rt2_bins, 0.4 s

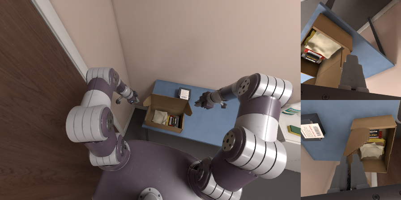R 499 -192 1102, 23 34 -91, -97 1 -24, 9. L 460 235 1043, 28 -27 -92, 83 55 9, 0. Base. Camera 13 18 1764, 55 14 -82, 24 -97 0

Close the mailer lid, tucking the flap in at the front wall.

0 139 113 103 144 139 132 239 147 125 130 128 114 78 251 128 128 128
